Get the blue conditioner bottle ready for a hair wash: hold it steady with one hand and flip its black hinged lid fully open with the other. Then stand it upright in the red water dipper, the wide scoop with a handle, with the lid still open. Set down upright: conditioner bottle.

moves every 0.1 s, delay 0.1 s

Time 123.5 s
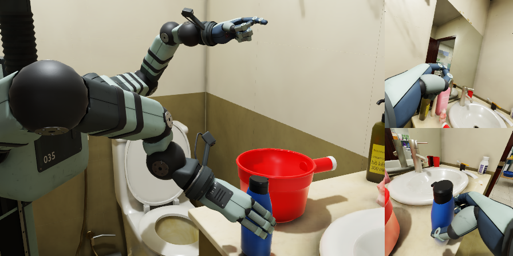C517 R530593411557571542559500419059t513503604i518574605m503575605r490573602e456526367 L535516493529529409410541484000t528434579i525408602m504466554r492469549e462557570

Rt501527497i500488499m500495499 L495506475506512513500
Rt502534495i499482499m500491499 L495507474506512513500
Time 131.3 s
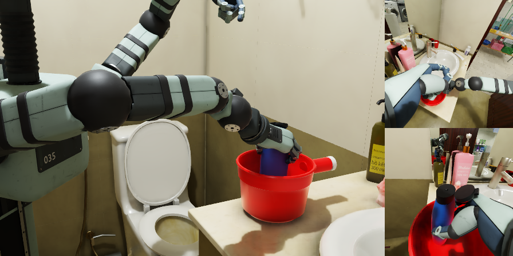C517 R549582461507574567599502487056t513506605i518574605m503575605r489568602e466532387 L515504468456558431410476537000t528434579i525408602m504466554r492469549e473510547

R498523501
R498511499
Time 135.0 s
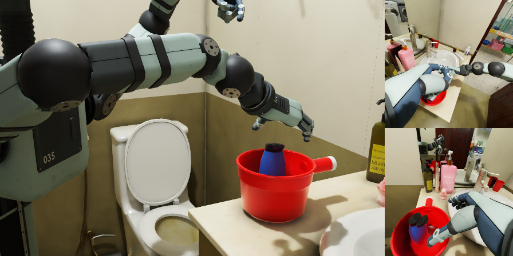C517 R546557438507575566599502487080t513490603i518588604m503589605r489590602e457520374 L515504468456558431410477537000t528434579i525408602m504466554r492469549e473510547

hold
hold
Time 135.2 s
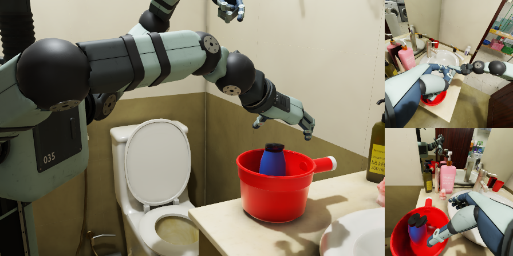C517 R546557438507575566599502487080t513490603i518589604m503589605r489590602e457520374 L515504468456558431410476537000t528434579i525408602m504466554r492469549e473510547

hold
hold
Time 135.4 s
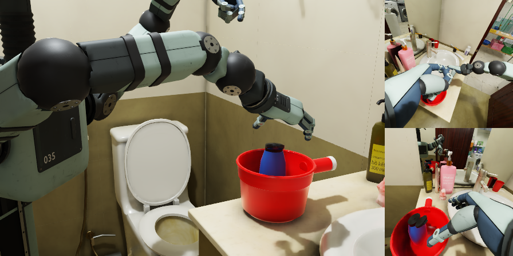C517 R546557438507575566599502487080t513490603i518588605m503589605r489590602e457520374 L515504468456558431410476537000t528434579i525408602m504466554r492469549e473510547

hold
hold
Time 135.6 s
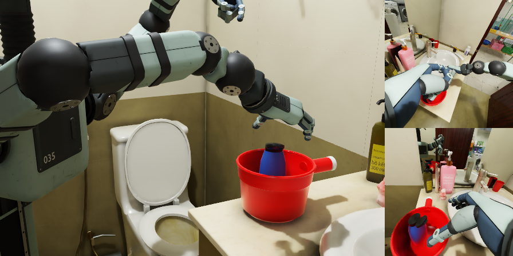C517 R546557438507575566599502487080t513490603i518588605m503589605r489590602e457520374 L515504468456558431410477537000t528434579i525408602m504466554r492469549e473510547

hold
hold
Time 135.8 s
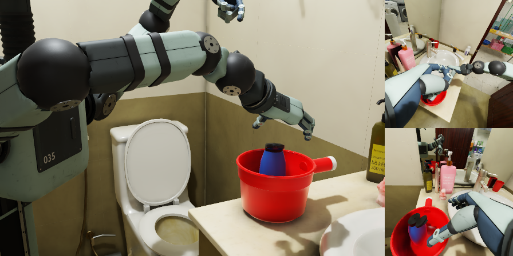C517 R546557438507575566599502487080t513490603i518588605m503589605r489590602e457520374 L515504468456558431410477537000t528434579i525408602m504466554r492469549e473510547

hold
hold
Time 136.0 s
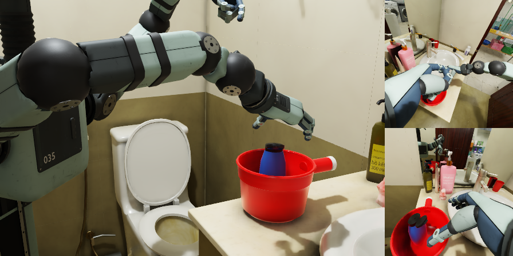C517 R546557438507575566599502487080t513490603i518588605m503589605r489590602e457520374 L515504468456558431410477537000t528434579i525408602m504466554r492469549e473510547

done
